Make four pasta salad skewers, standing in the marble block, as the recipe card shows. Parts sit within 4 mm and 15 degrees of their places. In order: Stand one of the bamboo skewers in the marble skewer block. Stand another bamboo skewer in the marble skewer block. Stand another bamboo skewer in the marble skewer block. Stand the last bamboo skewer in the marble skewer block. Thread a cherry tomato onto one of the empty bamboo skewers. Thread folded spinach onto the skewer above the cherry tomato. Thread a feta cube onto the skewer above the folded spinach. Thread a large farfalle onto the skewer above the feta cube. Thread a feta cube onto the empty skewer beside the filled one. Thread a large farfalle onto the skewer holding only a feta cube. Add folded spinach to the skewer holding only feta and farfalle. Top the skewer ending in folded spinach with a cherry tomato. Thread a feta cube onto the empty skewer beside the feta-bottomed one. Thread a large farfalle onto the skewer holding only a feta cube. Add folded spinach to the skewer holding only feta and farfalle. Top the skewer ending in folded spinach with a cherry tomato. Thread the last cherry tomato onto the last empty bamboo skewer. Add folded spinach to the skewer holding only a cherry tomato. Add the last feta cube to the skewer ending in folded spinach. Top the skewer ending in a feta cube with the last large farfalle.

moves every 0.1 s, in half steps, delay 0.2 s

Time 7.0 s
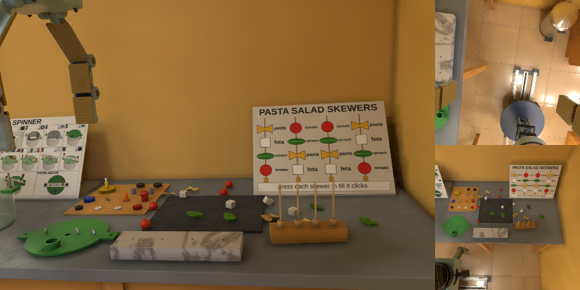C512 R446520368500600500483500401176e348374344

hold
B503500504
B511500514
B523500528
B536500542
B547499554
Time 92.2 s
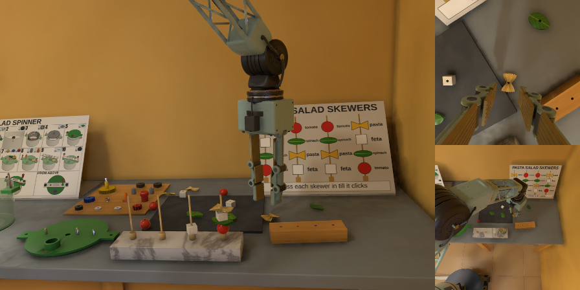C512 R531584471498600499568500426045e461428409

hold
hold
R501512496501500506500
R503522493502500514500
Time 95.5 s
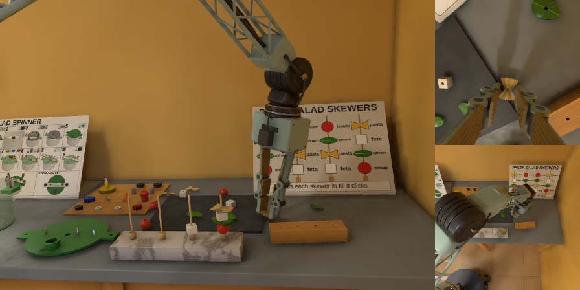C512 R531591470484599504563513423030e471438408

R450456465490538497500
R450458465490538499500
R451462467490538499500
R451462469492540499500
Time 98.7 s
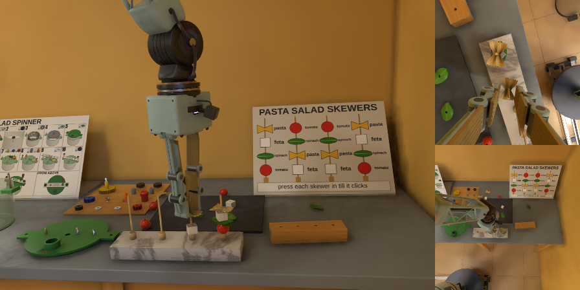C512 R482576437499600500444499417030e433396390

R500510500
R500506500500500500515
R500504500500500500509
hold
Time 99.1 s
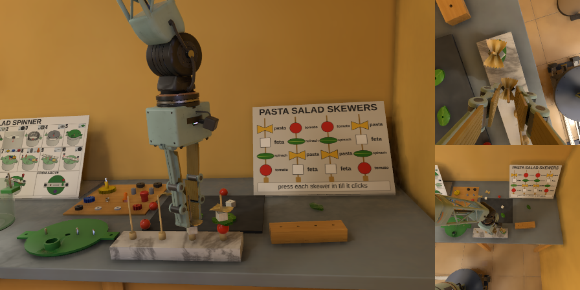C512 R482580437500600500444500417030e435397391

hold
hold
hold
hold
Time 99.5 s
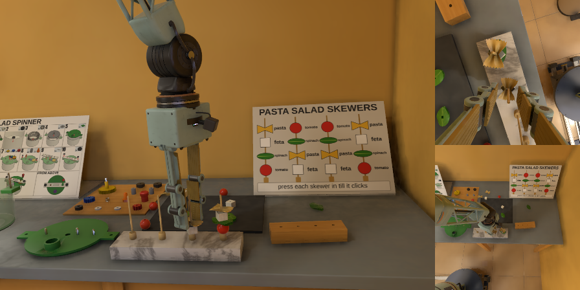C512 R482580437500600500444500417039e435397391

hold
R500480500
R500454500500502500506
R498424500500508500500
R502408502500512500500
R513398508498514500500
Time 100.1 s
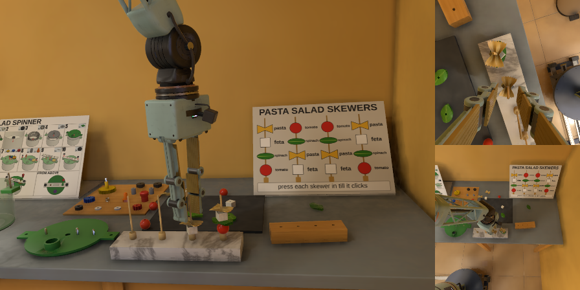C512 R482574437500600500443501418042e432395389

R529404516498514502500
R557442534498516502500
R583484547498516502500
R597518557498516502500
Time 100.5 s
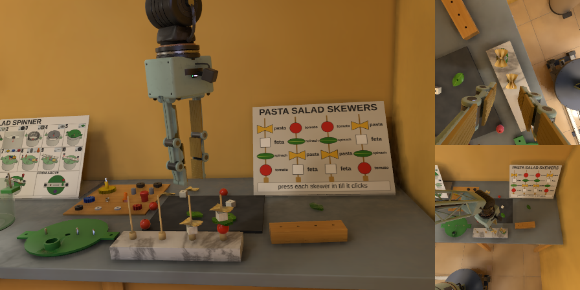C512 R488553441501600500434501425045e425388381

R597532557500516500500
R595538555502516498500
R595542555501516496500
R594542553501516496500
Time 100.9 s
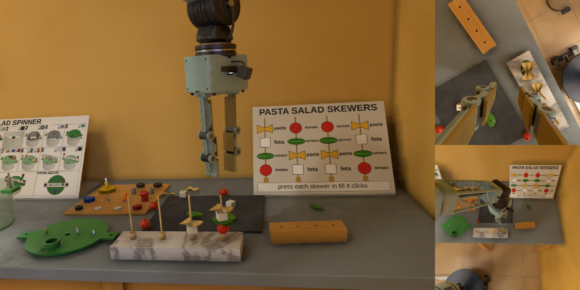C512 R507558452498600499426498433045e440400391

R593544553501516496500
R594544553503516495500
R595544555503516495500
R595544555503516495500
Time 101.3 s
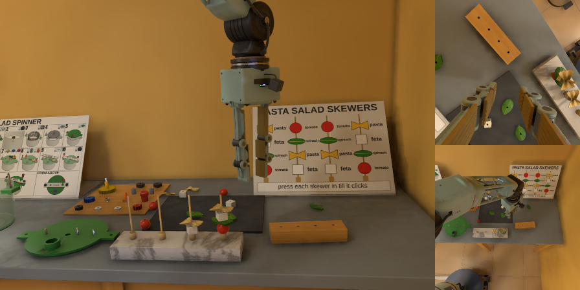C512 R526566463498600498418497442045e454415400

R595544555503516495500
R595544555503516495500
R593544553503516493500
R588544552503516493500
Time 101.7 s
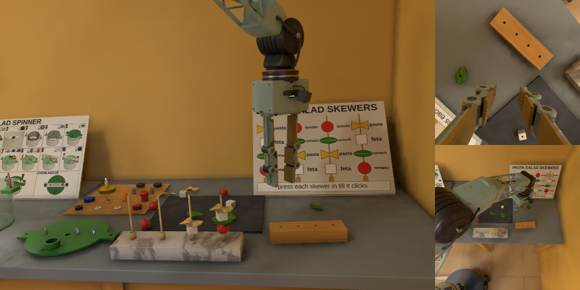C512 R545574474497600498412497452045e467434409

R584540549503514495500
R570534540503510495500
R557530532503508495500
R540520523
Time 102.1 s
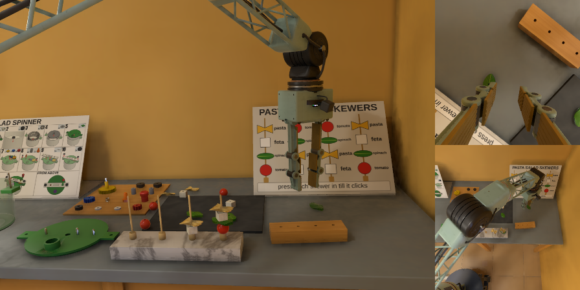C512 R561581484497600498408497461045e478455415

R526516514503502495500
R513508506
hold
hold
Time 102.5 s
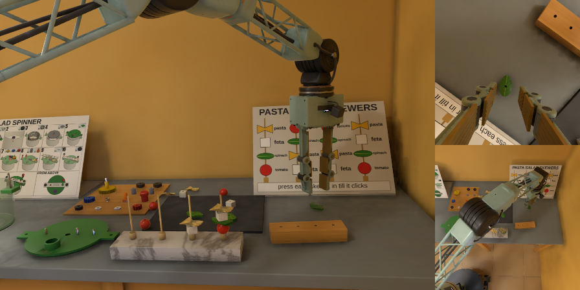C512 R567584487499600499407498463045e481463417

hold
R500524500
R500546500
R500560502
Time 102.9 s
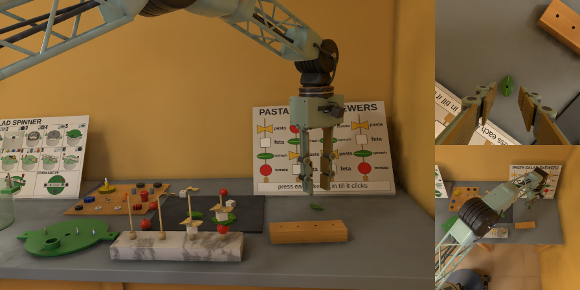C512 R567585487500600500407500463045e481463417

R500548502
R500532500
R500520500
R500508500
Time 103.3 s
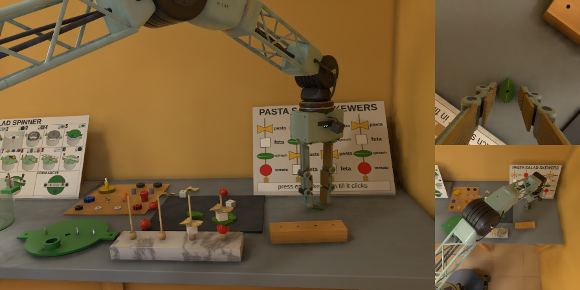C512 R567595487499600500407499463045e482467418

hold
hold
R500498500500500500460
R500500500500500500460
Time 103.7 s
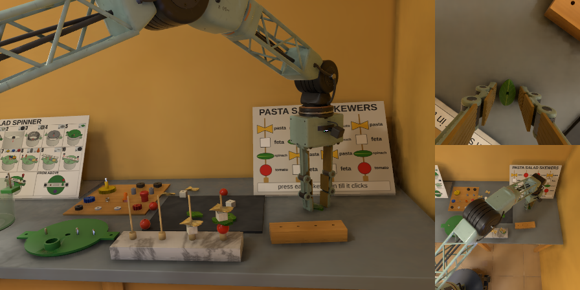C512 R567597487500600500407500463045e482468419

R500500500500500500460
R500500498500500500460
hold
R500500500
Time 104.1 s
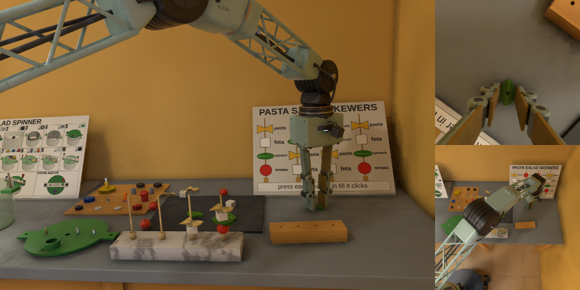C512 R567597487500600500407500463030e482468419

hold
hold
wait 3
R495484497500496500500
R487466492500490500500
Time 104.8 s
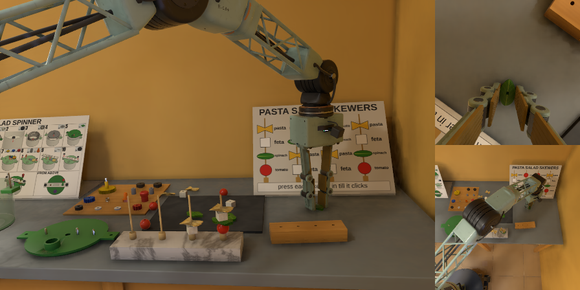C512 R567597487500600500407500463030e482468419

R462454477500478500500
R438458462500468500500
R423460454500462500500
R420458451498462502500
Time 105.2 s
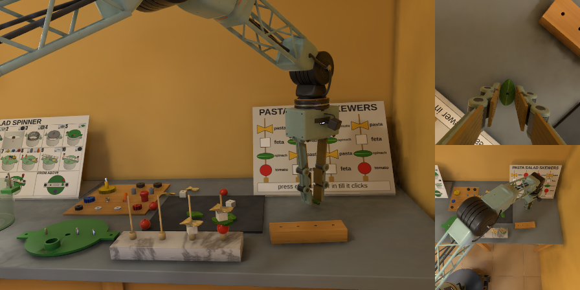C512 R562591484500600500412501453030e480460417

R420462451497462505500
R422466453495460505500
R422464453495460505500
R421464453495460505500
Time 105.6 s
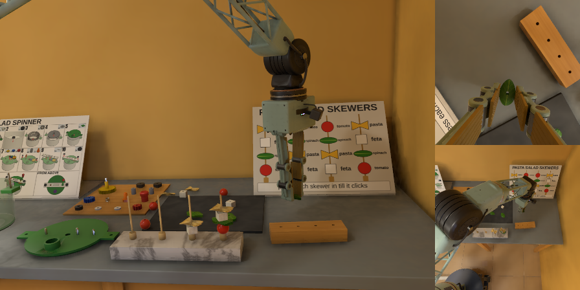C512 R546583474502600502428503430030e469437410

R421464453497460505500
R421464453497458505500
R421464453497458505500
R421464453497460505500
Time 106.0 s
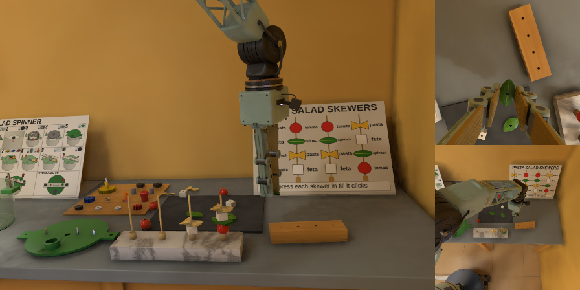C512 R528574463502600501455502411030e455417401

R421464453497460505500
R422464453497460505500
R420464451497460505500
R418466451497460505500
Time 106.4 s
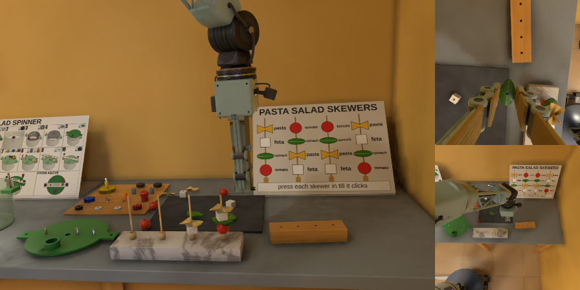C512 R511567453502600502483502401030e444403393

R421470453497460505500
R423474454497462505500
R432482459497468505500
R441488466496474503500
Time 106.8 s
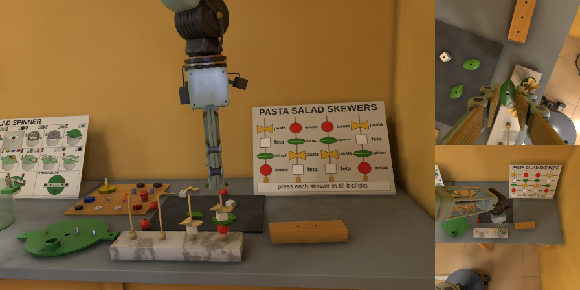C512 R494561443502600502512501401030e432392385

R456496474496480503500
R469498480497488505500
R484500490499494504500
R491502495
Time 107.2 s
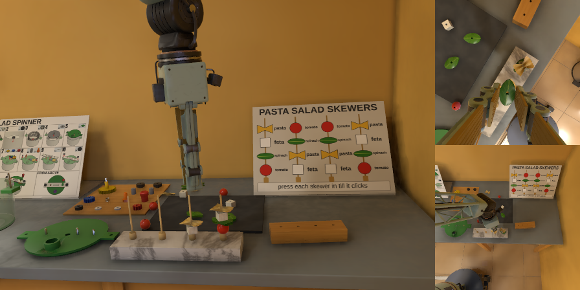C512 R485559437502600501526500403030e426388381

hold
R500500500498500500500
hold
hold
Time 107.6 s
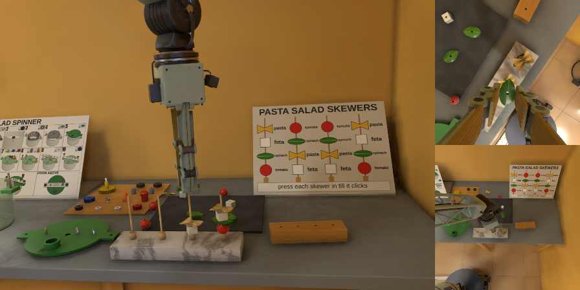C512 R483559436500600500527500404030e425388381

hold
R498510502
R498518502
R498526502
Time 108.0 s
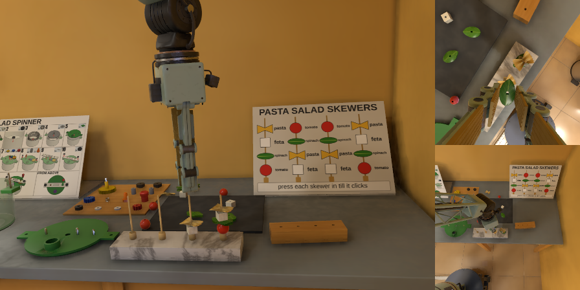C512 R483559436500600500527500404030e425388381

R500528500
R500542500
R500556500
R500556502
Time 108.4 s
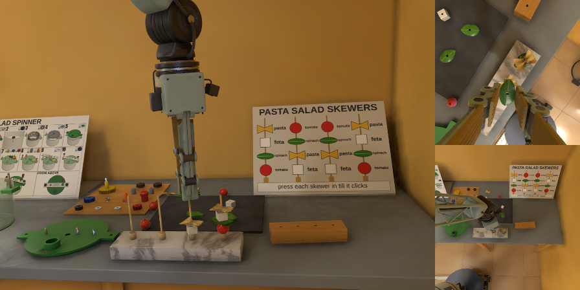C512 R483566436500600499527500404030e429391385

R500548500
R500532498
R500522500
R500510500
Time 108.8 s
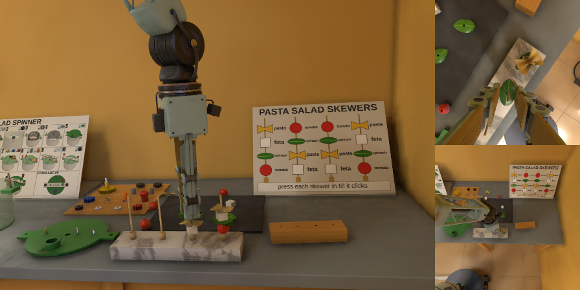C512 R483576436500600499527500404030e434396389

R500504500502500500515
R500502500500500500509
hold
hold
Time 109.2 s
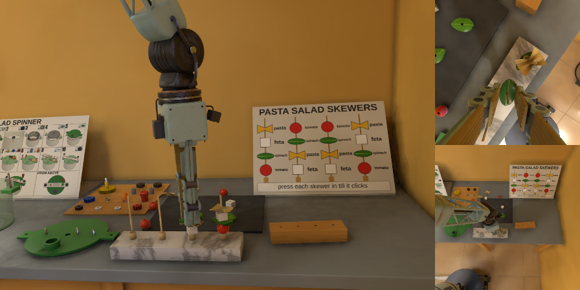C512 R483578436500600500527500404033e434396390

hold
hold
hold
hold
hold
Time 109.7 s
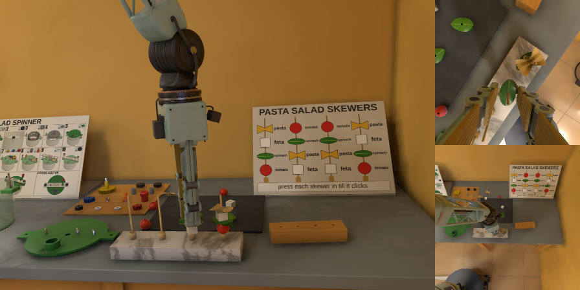C512 R483578436500600500527500404039e434396390

hold
R500480500
R500456500
R500424500
R501410506
R506410527
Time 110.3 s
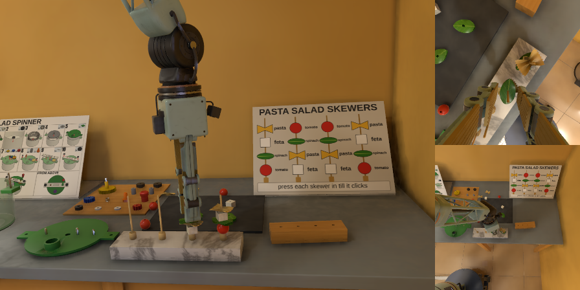C512 R483574436500600500527500404039e432394388

R512424553
R518466582
R522504598
R525532607
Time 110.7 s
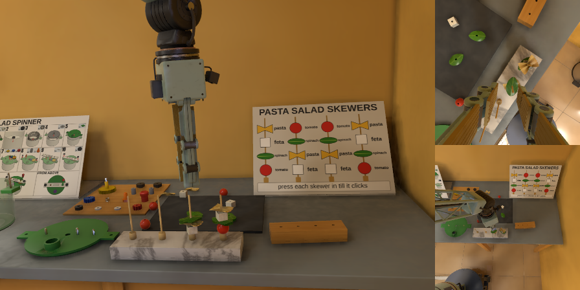C512 R485555444501600500527500404039e425389385

R525540607
R523540604
R523544604
R525546604
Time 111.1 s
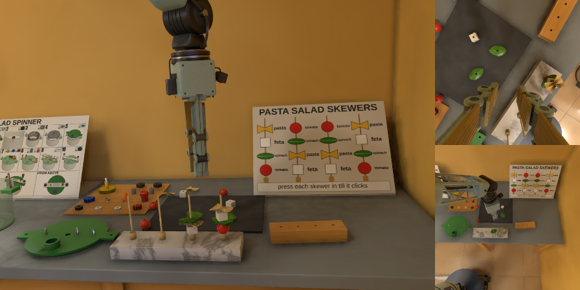C512 R490560465499600498527498404039e431401401

R525546604
R525546604
R523544604
R523546604
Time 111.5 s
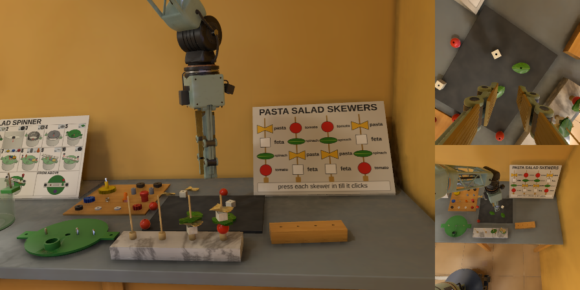C512 R494568486499600497527498404039e437415416

R525546604
R522544598
R521540590
R517534576
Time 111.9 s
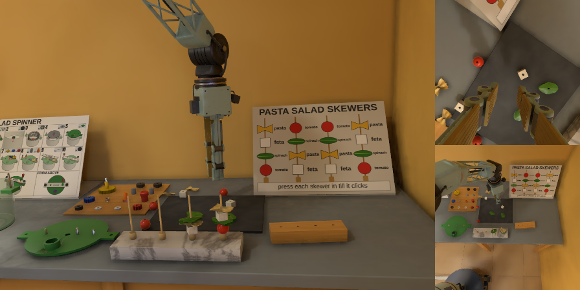C512 R499577507499600497527498404039e442432430

R515528561
R510520541
R508514527
R504508514
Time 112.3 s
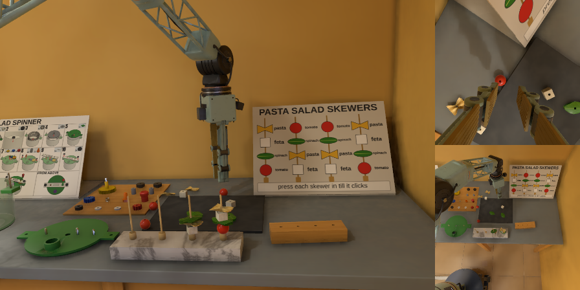C512 R502583522499600498527498404039e444444438

hold
R500500500
hold
hold
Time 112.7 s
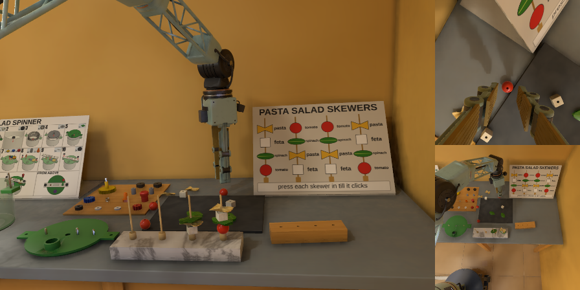C512 R503584524500600499527499404039e444445439

R500520500
R500540500
R500552500
R500542500
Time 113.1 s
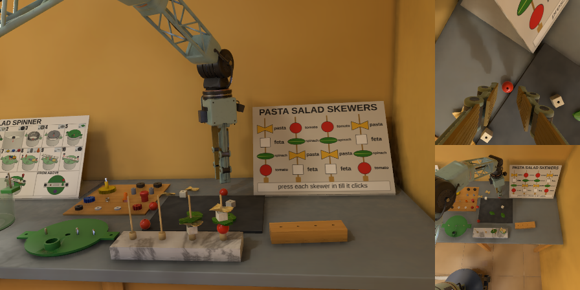C512 R503586524500600500527500404039e445446440

R500528500
R500518500
R500506500
hold
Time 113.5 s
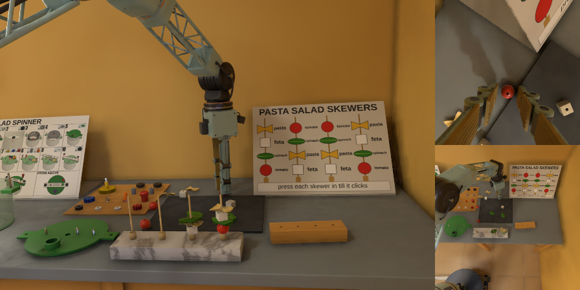C512 R503595524500600499527499404039e446450441

hold
R500500498502500500461
hold
R500500500500500500500
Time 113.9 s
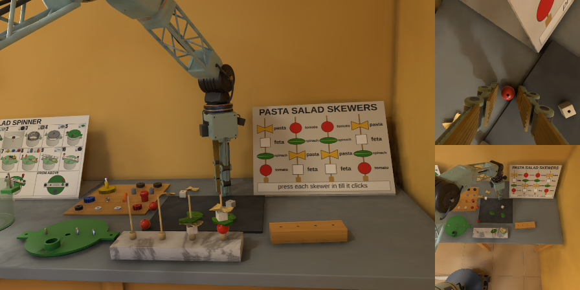C512 R503595524500600500527500404039e446449441

hold
hold
hold
hold
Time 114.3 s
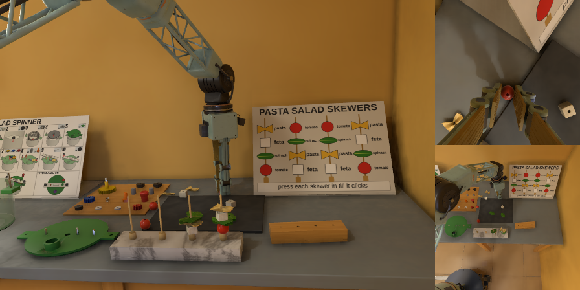C512 R503595524500600500527500404025e446449441

hold
R499478496
R496458486
R490442457
R483448426
